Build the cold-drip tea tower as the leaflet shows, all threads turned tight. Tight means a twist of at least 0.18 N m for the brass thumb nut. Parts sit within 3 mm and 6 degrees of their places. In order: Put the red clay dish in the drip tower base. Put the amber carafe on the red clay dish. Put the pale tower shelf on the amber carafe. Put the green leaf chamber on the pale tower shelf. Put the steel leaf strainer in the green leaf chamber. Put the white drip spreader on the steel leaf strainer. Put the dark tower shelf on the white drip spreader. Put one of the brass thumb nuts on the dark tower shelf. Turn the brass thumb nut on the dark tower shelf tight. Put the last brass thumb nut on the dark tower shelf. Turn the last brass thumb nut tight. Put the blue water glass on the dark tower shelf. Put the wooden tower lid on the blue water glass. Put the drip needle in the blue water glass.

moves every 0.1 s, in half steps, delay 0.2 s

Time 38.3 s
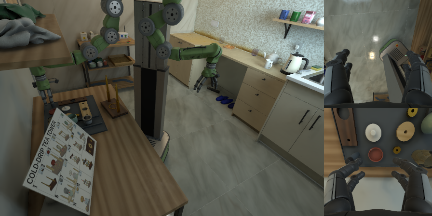C534 R322667498500600500551500414068t518458647i518542647m482542647r482458647e387594539 L584638518500600500409500459126t518574647i518426647m482426647r482574647e509583534

hold
hold
hold
R500514506500502500500
R498534514
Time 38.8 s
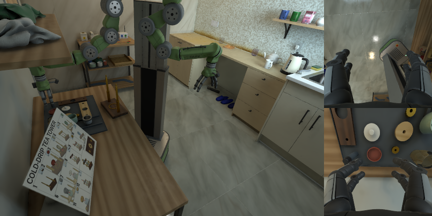C534 R322667498501600500551500414068t518458647i518542647m482542647r482458647e387594539 L583638518500600500409500459126t518574647i518426647m482426647r482574647e509583535

R498554520500504502500
R498564520500506502500
R498566514
R500558506
R502544502
